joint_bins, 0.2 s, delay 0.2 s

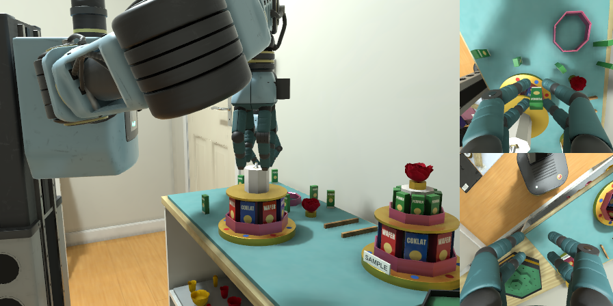R joints 98 66 -76 135 108 -103 3, 327 -202 277, 0 0 -100, 36 93 0, 35, tips 19 -26 131, 19 25 131, -19 26 131, -19 -26 131. L joints 113 62 -117 111 -82 80 47, 446 267 173, 0 0 -100, 100 1 0, 16, tips 18 16 131, 19 -16 131, -19 -17 132, -19 18 132. Torso joints 667. Base. Camera 195 -814 398, 14 97 -18, 99 -15 -2

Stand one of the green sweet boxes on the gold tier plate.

128 128 128 128 128 128 128 80 128 128 128 128 128 128 128 128 128 128 128 128 125 121 132 129 128 128 109 37 128 128 128 128 128 128 128 128 128 128 128 128 128 128 128 128
